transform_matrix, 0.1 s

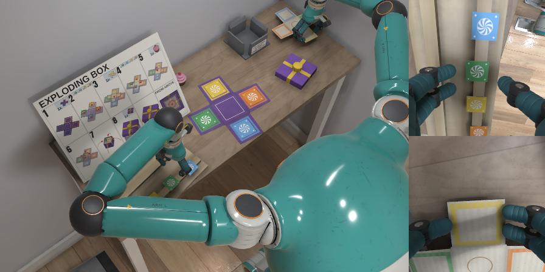R 603 -479 812, -1 0 -100, 3 100 0, 51, tips 0 -34 133, 12 33 135, -12 34 135. L 385 244 881, 0 1 -100, -97 -25 0, 47, tips 0 32 145, 12 -31 147, -12 -31 147. Base. Camera -162 503 2021, 43 -29 -85, -56 -83 0
right matrix: -0.999 0.030 -0.013 0.603 0.030 1.000 0.003 -0.479 0.013 0.002 -1.000 0.812; gripper: 0.051; thumb: 0.000 -0.034 0.133; index: 0.012 0.033 0.135; middle: -0.012 0.034 0.135
left matrix: 0.250 -0.968 0.001 0.385 -0.968 -0.250 0.010 0.244 -0.009 -0.004 -1.000 0.881; gripper: 0.047; thumb: 0.000 0.032 0.145; index: 0.012 -0.031 0.147; middle: -0.012 -0.031 0.147
base: 0.000 0.000 0.000

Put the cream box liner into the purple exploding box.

right matrix: -0.999 0.031 -0.011 0.603 0.031 1.000 0.003 -0.477 0.011 0.003 -1.000 0.846; gripper: 0.035; thumb: 0.000 -0.029 0.131; index: 0.012 0.031 0.135; middle: -0.012 0.030 0.134
left matrix: 0.250 -0.968 0.001 0.385 -0.968 -0.250 0.010 0.245 -0.009 -0.004 -1.000 0.881; thumb: 0.000 0.033 0.145
